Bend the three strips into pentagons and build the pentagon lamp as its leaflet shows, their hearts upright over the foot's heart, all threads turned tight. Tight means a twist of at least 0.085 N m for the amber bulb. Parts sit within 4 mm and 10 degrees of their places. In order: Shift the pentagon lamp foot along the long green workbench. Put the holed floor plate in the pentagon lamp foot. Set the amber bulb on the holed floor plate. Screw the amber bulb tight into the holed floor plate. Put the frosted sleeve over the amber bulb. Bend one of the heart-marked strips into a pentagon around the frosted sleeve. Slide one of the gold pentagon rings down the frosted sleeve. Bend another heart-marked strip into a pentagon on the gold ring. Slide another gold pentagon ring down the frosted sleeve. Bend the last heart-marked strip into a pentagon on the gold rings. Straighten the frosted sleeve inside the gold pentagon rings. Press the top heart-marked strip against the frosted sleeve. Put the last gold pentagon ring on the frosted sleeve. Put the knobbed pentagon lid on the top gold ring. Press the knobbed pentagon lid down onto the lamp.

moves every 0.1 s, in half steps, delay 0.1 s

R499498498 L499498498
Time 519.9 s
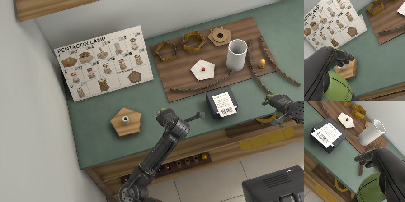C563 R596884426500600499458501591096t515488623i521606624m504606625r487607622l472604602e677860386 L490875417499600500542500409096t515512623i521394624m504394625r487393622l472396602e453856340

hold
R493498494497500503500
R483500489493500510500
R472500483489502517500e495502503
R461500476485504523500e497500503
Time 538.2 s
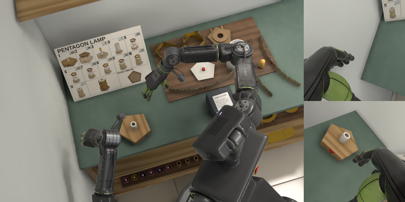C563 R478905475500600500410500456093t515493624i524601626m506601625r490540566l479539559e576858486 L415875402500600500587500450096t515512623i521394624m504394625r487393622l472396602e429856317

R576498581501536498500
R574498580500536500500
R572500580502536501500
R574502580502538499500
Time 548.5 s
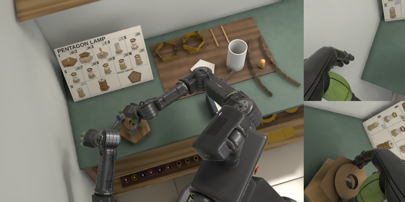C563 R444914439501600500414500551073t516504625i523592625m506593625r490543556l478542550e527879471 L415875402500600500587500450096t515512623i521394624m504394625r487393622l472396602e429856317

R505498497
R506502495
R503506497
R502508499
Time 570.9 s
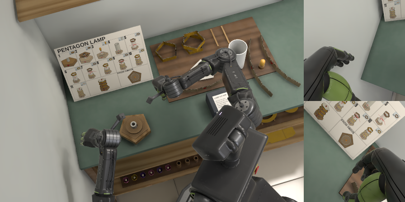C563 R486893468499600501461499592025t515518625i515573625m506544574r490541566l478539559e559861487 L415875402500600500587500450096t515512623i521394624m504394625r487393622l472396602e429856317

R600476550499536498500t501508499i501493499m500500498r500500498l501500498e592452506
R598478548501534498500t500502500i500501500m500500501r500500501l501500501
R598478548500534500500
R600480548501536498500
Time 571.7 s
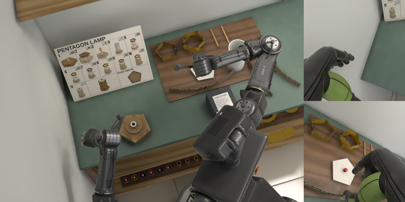C563 R527886489500600500510500600023t515521624i515573625m507544575r490541567l479539560e602842478 L415875402500600500587500450096t515512623i521394624m504394625r487393622l472396602e429856318

R602492545501536498500
R604494543500536500500
R604496543500534500500
R605500541501534498500
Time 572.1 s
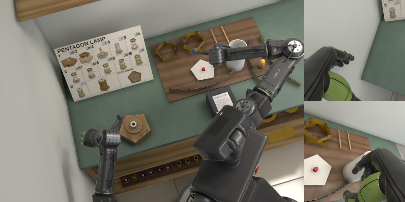C563 R549885499500600500536501593023t515520624i515573625m507544575r490541567l479539560e618833465 L415875402500600500587500450096t515512623i521394624m504394625r487393622l472396602e429856318

R605506541502536499500
R603512539502536501500
R602516536500534500500
R601524534501534498500e522492467
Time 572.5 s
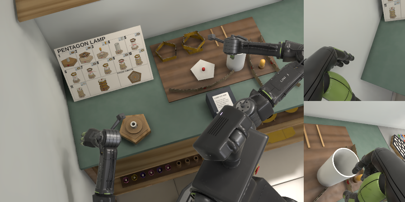C563 R572888509500600500560500580023t515520624i515573625m507544575r490541567l479539560e626827454 L415875402500600500587500450096t515512623i521394624m504394625r487393622l472396602e429856318

R599532531502534499500
R595544526502536501500
R590556520500536500500
R570564510501532498500
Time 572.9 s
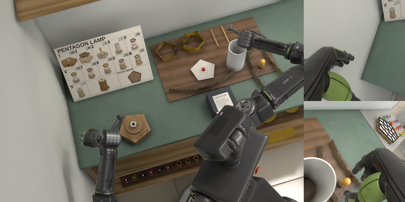C563 R593896515499600500579501561023t515520624i515573625m507544575r490541567l479539560e629827450 L415875402499600500587500450096t515512623i521394624m504394625r487393622l472396602e429856318

R549570502501528498500
R530564496502524499500
R517550492502518499500
R506526493500510500500
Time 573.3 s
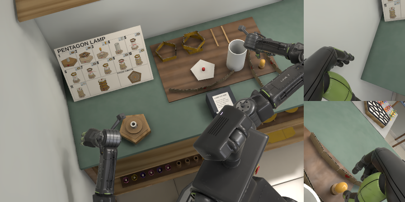C563 R603911516500600500590500544023t515520624i515573625m507544575r490541567l479539560e627829454 L415875402499600500587500450096t515512623i521394624m504394625r487393622l472396602e429856317

hold
hold
hold
hold
hold
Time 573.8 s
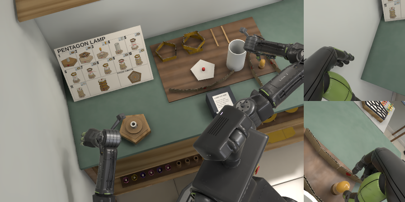C563 R604913516500600500591500542023t515520624i515573625m507544575r490541567l479539560e626829454 L415875402499600500587500450096t515512623i521394624m504394625r487393622l472396602e429856317

R497498497
hold
hold
hold
R502522494
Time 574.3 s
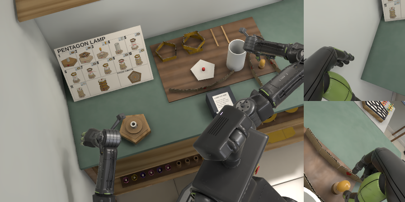C563 R603913516500600500591500542023t515520624i515573625m507544575r490541567l479539560e626829454 L415875402499600500587500450096t515512623i521394624m504394625r487393622l472396602e429856317

R502546492t500506500i500495500
R502546494t500512500i500489500e494518515
R501532498t500512500i500488500e495514511
R501514498t500502499i500497499m500500499r500500499l500500499
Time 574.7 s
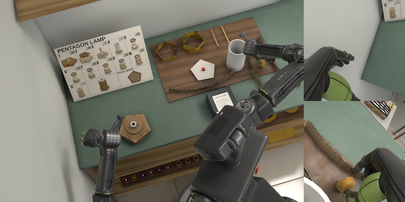C563 R604922515500600500591500542012t515528624i515567626m507544575r490541567l479539560e625832457 L415875402499600500587500450096t515512623i521394624m504394625r487393622l472396602e429856317

R501504496t501506498i501494498m500500497r500500498l500500498
Rt501510497i502490497r500500497l500500497
Rt501511497m500500497r500500497
Rm500500497r500500497l501500497
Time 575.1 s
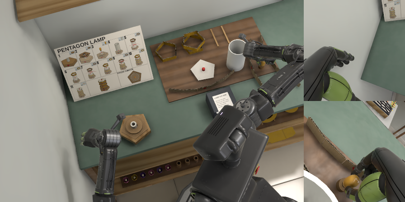C563 R604923515500600500591500542009t515530624i516564625m507544572r490541564l479539558e624832458 L415875402499600500587500450096t515512623i521394624m504394625r487393622l472396602e429856317

Rm500500497r500500497
Ri501490497m500500497r500500497l501501498
Rm500500497r500500497l500500498
hold
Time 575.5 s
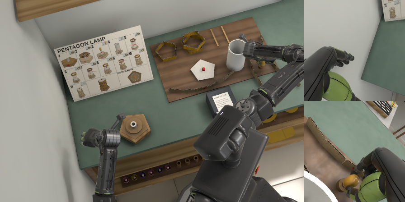C563 R604923515500600500591500542009t515530624i516564625m507544568r491541560l479540555e624832458 L415875402499600500587500450096t515512623i521394624m504394625r487393622l472396602e429856317

Rm500500497r500500497l500500498
hold
Rm500500497l500501498 Lt517491502i501493497m500497500
Rr499501498 Lt548461497i502480490m500484497r499493498l499498499
Lt560431479i504471482m500471491r498479491l496494496
